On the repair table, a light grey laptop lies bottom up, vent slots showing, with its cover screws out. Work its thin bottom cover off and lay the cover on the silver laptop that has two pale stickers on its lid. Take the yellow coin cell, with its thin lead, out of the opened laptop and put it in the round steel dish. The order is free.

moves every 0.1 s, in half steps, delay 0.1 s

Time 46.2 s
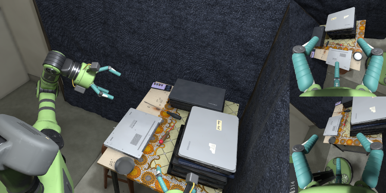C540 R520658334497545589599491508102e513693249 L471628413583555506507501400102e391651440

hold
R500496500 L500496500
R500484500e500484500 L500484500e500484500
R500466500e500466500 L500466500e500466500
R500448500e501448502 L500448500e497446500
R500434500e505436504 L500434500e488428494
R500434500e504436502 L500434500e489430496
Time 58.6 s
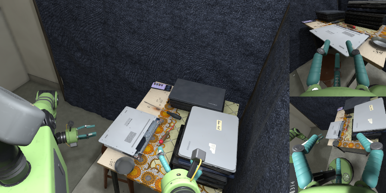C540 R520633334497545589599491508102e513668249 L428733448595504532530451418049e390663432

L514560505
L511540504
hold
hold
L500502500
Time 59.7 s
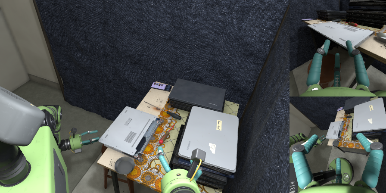C540 R520633334497545589599491508102e513668249 L432743450594500534529450418049e392676425

L550496519
L550498519
L546498517
L541500514
L527500509
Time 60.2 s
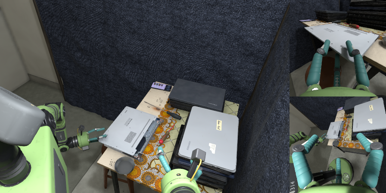C540 R520633334497545589599491508102e513668249 L442743454594500534529450418049e396674428

hold
hold
L500500500500502500460
L500500500500502500460
L500500500500500500460
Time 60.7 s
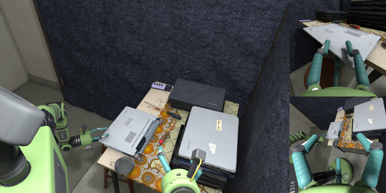C540 R520633334497545589599491508102e513668249 L445743454594500533529450418048e397674428

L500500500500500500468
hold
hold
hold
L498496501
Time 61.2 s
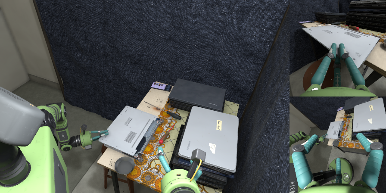C540 R520633334497545589599491508102e513668249 L445742454594497533527449418010e397675428

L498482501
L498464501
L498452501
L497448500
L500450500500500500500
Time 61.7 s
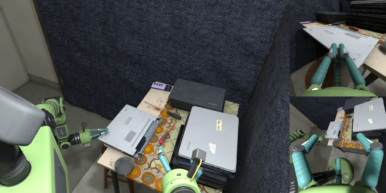C540 R520633334497545589599491508102e513668249 L445737455594501533529450418010e395669431

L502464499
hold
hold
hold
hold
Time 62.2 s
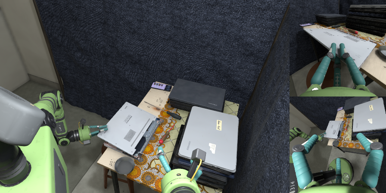C540 R520633334497545589599491508102e513668249 L445732454594501533529450418012e394662434

hold
L500484500
L503466498
L518442491
L539426482499500496500
L561416471501498494500
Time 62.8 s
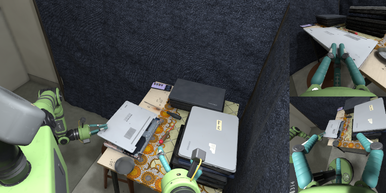C540 R520633334497545589599491508102e513668249 L445729454594501533529450419011e393657436

L576410464
L587408458501498494500
L590406456
L591410455499500496500
L593412454499500496500
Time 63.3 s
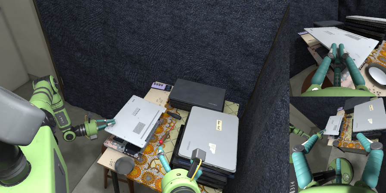C540 R520633334497545589599491508102e513668249 L460711448594500535530449420010e391644439

L599418451499498496500
L602424449501498494500
L607434445501498494500
L611444445500498493500
L614456442
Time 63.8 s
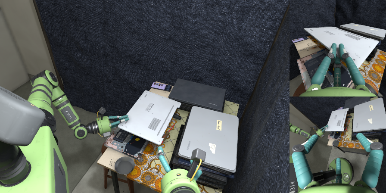C540 R520633334497545589599491508102e513668249 L480695438593498537531448420010e391640439

L617464442499498496500e565560503
L619476441499498496500
L620484440499498496500
L620494440499498496500
L620500440499498496500
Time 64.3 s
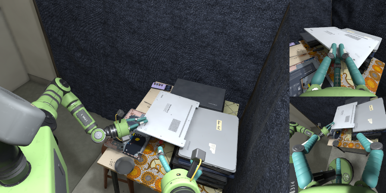C540 R520633334497545589599491508102e513668249 L503688427592496539532446422010e404652440

L620504440499498496500
L619508438499498496500
L614510442499498496500
L605516447499498496500
L584526458e580540453
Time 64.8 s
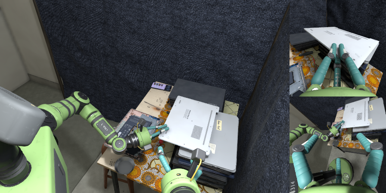C540 R520633334497545589599491508102e513668249 L527690416591495541532445423010e425667433

L558538470e559532459
L531546484
L512542493
L503532498
hold
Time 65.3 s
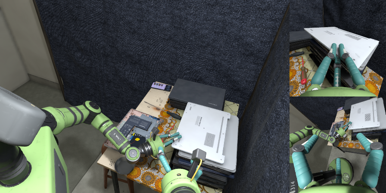C540 R520633334497545589599491508102e513668249 L539695410591494542532444423010e437674426

hold
hold
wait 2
L498502501
L498506501
L498508501
